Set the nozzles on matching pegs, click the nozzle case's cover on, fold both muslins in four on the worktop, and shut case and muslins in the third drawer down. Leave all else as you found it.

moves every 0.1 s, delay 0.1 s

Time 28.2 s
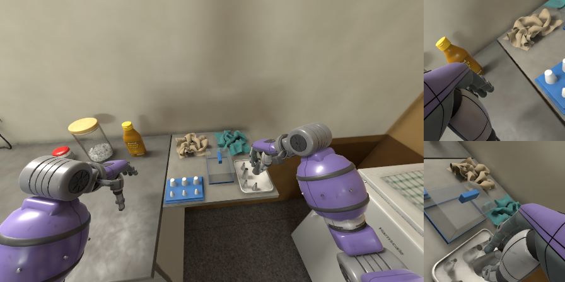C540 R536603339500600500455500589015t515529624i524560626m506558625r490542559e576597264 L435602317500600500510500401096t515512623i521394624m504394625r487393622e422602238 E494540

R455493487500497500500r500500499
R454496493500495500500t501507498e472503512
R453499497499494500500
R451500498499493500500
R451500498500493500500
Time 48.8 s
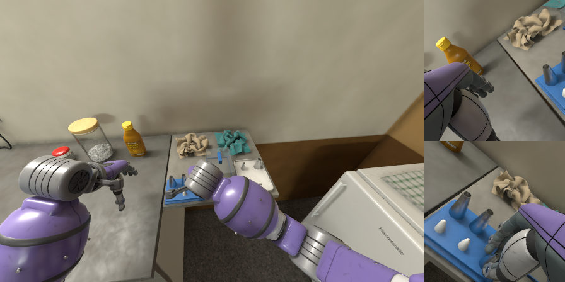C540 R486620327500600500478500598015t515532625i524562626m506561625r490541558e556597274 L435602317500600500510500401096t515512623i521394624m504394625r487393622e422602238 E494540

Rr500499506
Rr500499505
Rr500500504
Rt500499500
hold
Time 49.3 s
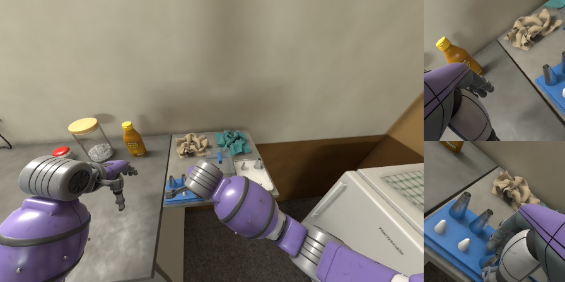C540 R486620327500600500478500598025t515527625i524567626m506567625r490540566e556597274 L435602317500600500510500401096t515512623i521394624m504394625r487393622e422602238 E494540

hold
R500480500
R500461500500499500500m500501500e495489516
R502462502500496500500e499488518
R505477504500492500500t500499500
R508488506500488500500
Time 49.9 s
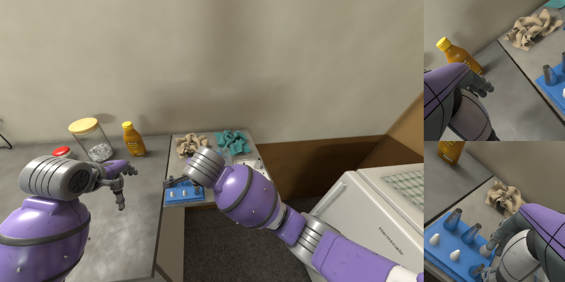C540 R486608328500600500476500597025t515527625i524567626m506567625r490540566e556594279 L435602317500600500510500401096t515512623i521394624m504394625r487393622e423602238 E494540

R509494507500486500500i500501500m500501500
R509498507500485500500
R509499507500485500500t500499500
R509499507500485500500
R510499507500485500500i500501500
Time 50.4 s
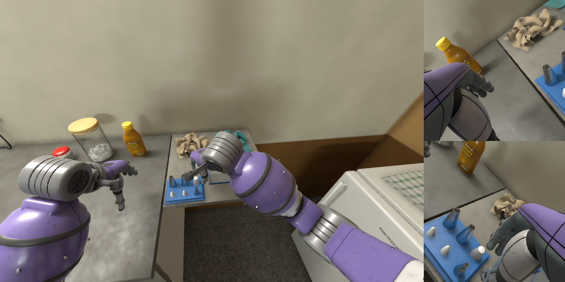C540 R491605331500600500452500588027t515526625i524568626m507568625r490540566e564590281 L435602317500600500510500401096t515512623i521394624m504394625r487393622e422602238 E494540

R514499507500487500500
R520499506500489500500
R532500503
R542500501499498501500
R548500499
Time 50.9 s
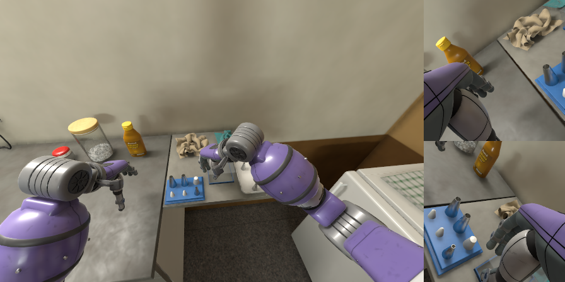C540 R501604334500600501435500576028t515525625i524569626m507568625r490540566e575586280 L435602317501600500510500401096t515512623i521394624m504394625r487393622e423602238 E494540

R549500499500500500500
R549502500
R548504500
R547509500
R543516500
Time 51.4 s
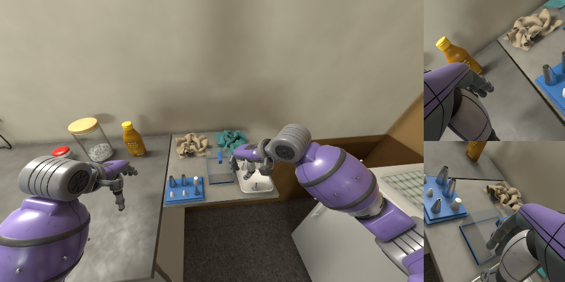C540 R527605334500600500434500575028t515525625i524569626m507568625r490540566e596580269 L435602317501600500510500401096t515512623i521394624m504394625r487393622e422602238 E494540

R531527500
R516535499
R506532499
R501521500
R500515500
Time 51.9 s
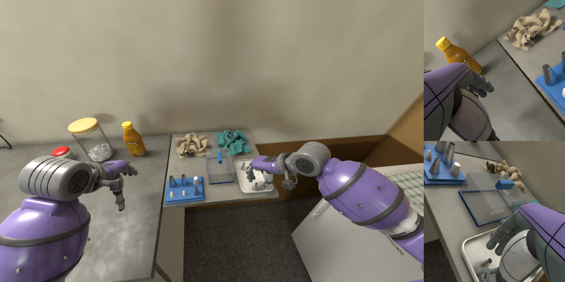C540 R541619333500600500434500575028t515525625i524569626m507568625r490540566e604579259 L435602317500600500510500401096t515512623i521394624m504394625r487393622e422602238 E494540

R500512500
R500507500
R500503500
R500501500
hold
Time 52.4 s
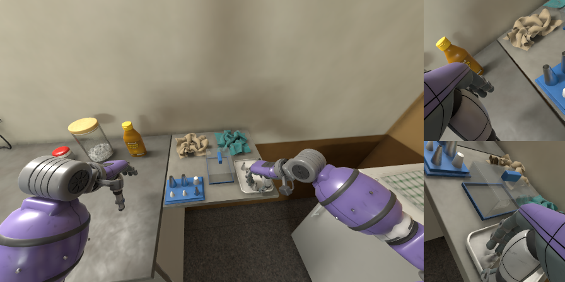C540 R541624334500600500434500575028t515525625i524569626m507568625r490540566e603581258 L435602317500600500510500401096t515512623i521394624m504394625r487393622e422602238 E494540

Rt500504500i500496500m500497500
Rt500506500i500493500m500495500
Rm500495500
Rt500505500i500493500m500495500
Rt500505500i500493500m500495500
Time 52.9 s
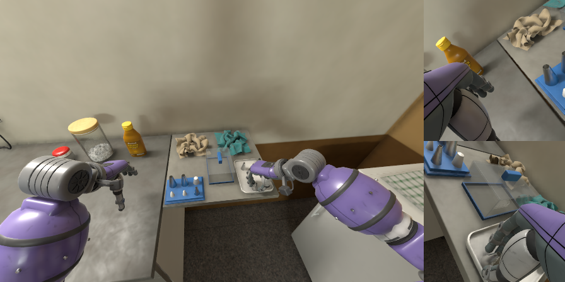C540 R541624334500600500434500575018t515531625i524563626m506564625r490540566e603581258 L435602317500600500510500401096t515512623i521394624m504394625r487393622e422602238 E494540

Rt500505500i500493500m500495500
Rt500505500i500493500m500494500
Rt500501499i499498499m500497499
Rt501506498i499496498
R500501500t501510497i499496498m499497498r500500497
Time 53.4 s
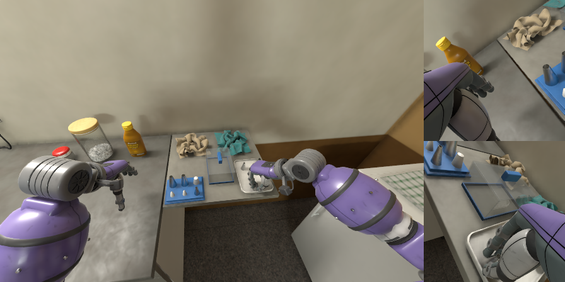C540 R541624334500600500434500575009t515533625i524556626m507558625r490540566e603581258 L435602317500600500510500401096t515512623i521394624m504394625r487393622e422602238 E494540

hold
Rr500500497
Rr500500497
Rt501508498
Rr500500497
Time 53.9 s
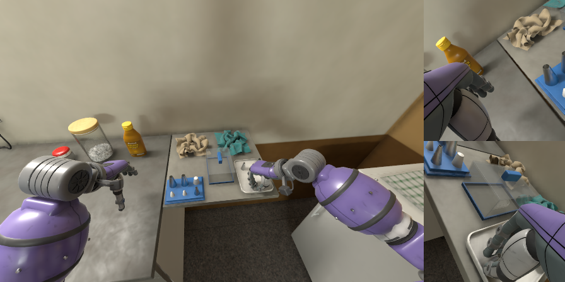C540 R541624334500600500434500575007t515535625i524555626m506559625r490540562e603581258 L435602317500600500510500401096t515512623i521394624m504394625r487393622e422602238 E494540

R500499500
R500495500r500501498
R500488500
R500478500
R499470501t500507498m500496498r500501499
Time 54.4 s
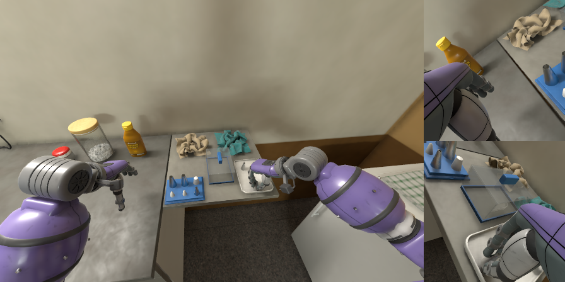C540 R541621333500600500434500575007t515535625i524555626m506559626r490541559e603580258 L435602317500600500510500401096t515512623i521394624m504394625r487393622e422602238 E494540

R494466501
R486466500
R472474500
R461485499500499500500
R455491496500497500500
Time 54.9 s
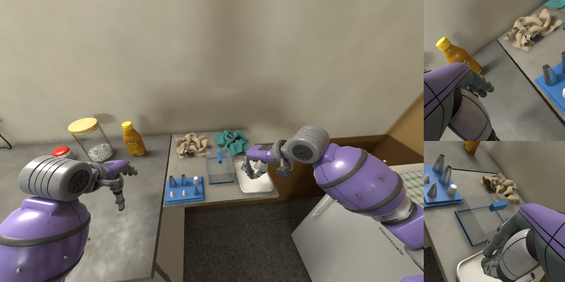C540 R530604333500600500434500575007t514535625i524555626m506559625r490542558e598579268 L435602317500600500510500401096t515512623i521394624m504394625r487393622e422602238 E494540

R456496492500495500500
R455499489500493500500
R455500487500493500500
R454500487500493500500
R455500488500493501500
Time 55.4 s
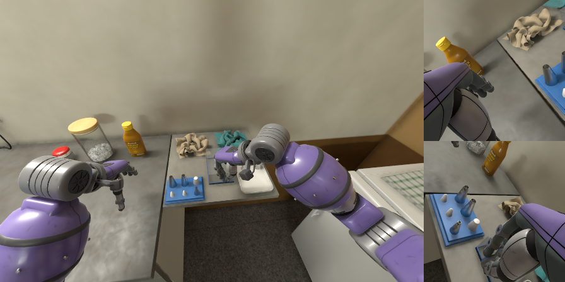C540 R508603328500600500427500568007t514535625i524555626m506559625r490542558e586584276 L435602317500600500510500401096t515512623i521394624m504394625r487393622e422602238 E494540

R455501490500494501500
R454501493500496500500
R454502497
R454503500
R454503501
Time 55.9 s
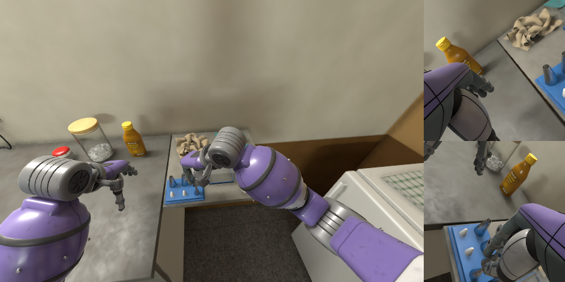C540 R483604325500600500422500562007t514535625i524555626m506559625r490542558e566587283 L435602317500600500510500401096t515512623i521394624m504394625r487393622e422602238 E494540

R455504500
R464513500
R476522500
R488523500
R497517500
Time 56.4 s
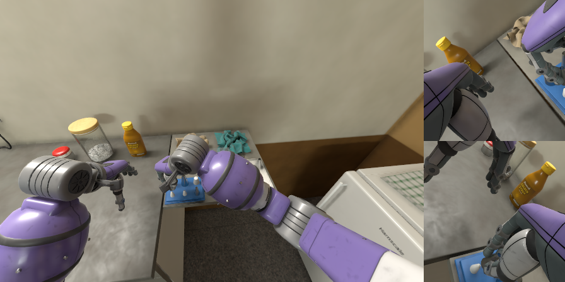C540 R464611325501600500422501562007t514535625i524555626m506559625r490542558e549588286 L435602317500600500510500401096t515512623i521394624m504394625r487393622e423602238 E494540

R500514500
R501514500
R501513500
R500510500
R500507500
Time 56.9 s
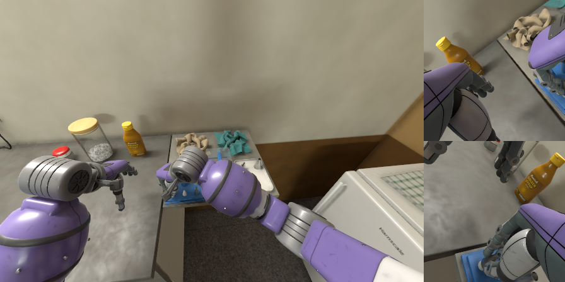C540 R464619325500600500422500562007t514535625i524555626m506559625r490542558e550591282 L435602317500600500510500401096t515512623i521394624m504394625r487393622e422602238 E494540

R500505500t501506499i499497499m500497499
Rt500502500i500499500m500499500
Rt500499500i500501500m500501500
Ri500501500m500501500
Rt500498500i500502500m500502500
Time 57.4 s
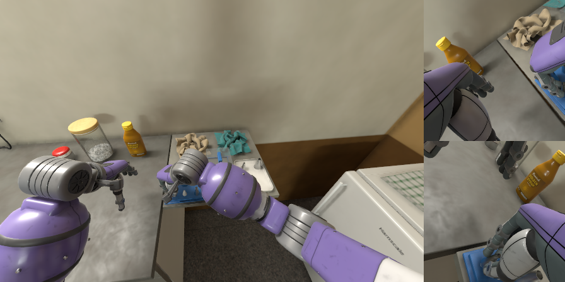C540 R464620325500600500422500562009t514534625i525556626m506560626r490542558e550591282 L435602317500600500510500401096t515512623i521394624m504394625r487393622e422602238 E494540

Rt500498500i500503500m500503500
Rt500495500i500507500m500506500r500500501
Rt501494500i500510500m500506500r500499504
Ri499508500m500504500r500499505
Rr500499505
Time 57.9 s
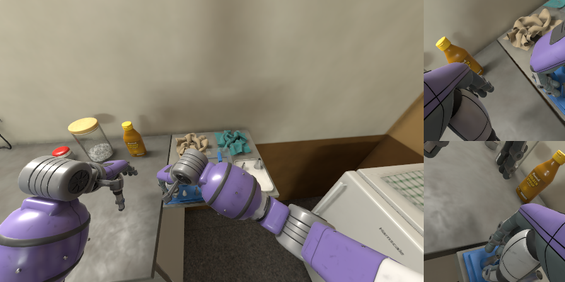C540 R464620325500600500422500562022t514528625i524565626m506566626r490541560e550592282 L435602317500600500510500401096t515512623i521394624m504394625r487393622e422602238 E494540

Rr500499504
Rr500499503
hold
Rr500500501
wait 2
R500481500
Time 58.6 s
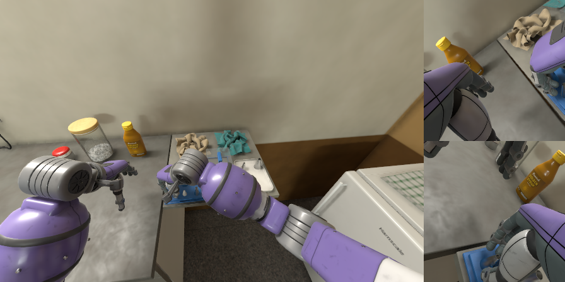C540 R464620325500600500422500562026t515527625i523567626m506567626r490540566e550591282 L435602317500600500510500401096t515512623i521394624m504394625r487393622e422602238 E494540

R502463501
R508463503500503500500
R516476504500507500500
R524487507500511500500
R530496509499514500500t500499500i500501500m501501500
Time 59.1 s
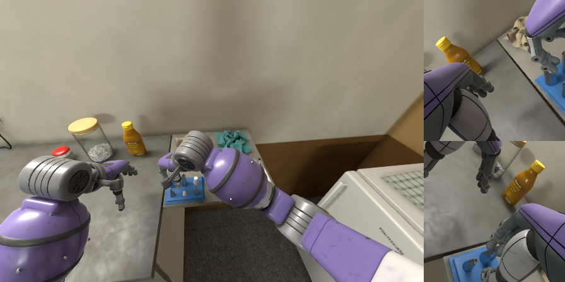C540 R469606326500600501427499568026t515527625i523567626m506567626r490540566e550588286 L435602317500600500510500401096t515512623i521394624m504394625r487393622e423602238 E494540

R532499510499515500500
R532499510500515500500
R532499509500515499500
R533499509500514499500t500499500m500501500
R534499509500513500500
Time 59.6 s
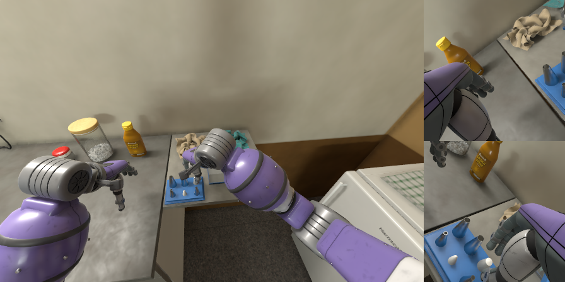C540 R486605331500600500448500585028t515526625i523568626m507568626r490540566e559590283 L435602317501600500510500401096t515512623i521394624m504394625r487393622e422602238 E494540

R536499509500511500500e524497494
R541499509
R545500509500502499500
R547501508
R546500509
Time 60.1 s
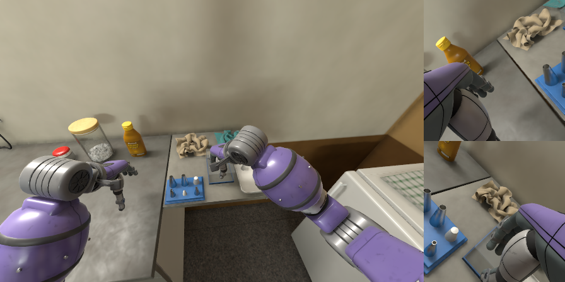C540 R510605337500600500459500591029t515525625i523568626m507569626r490540566e578588277 L435602317501600500510500401096t515512623i521394624m504394625r487393622e422602238 E494540

R544500510
R542501514
R532502525
R523504535
R517507540
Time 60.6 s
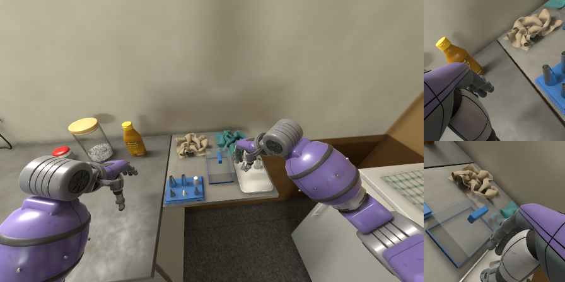C540 R529605346500600500459500591029t515525625i523568626m507569626r490540566e588583274 L435602317500600500510500401096t515512623i521394624m504394625r487393622e422602238 E494540

R513513536
R507526523
R503536510
R500533502
R500522500
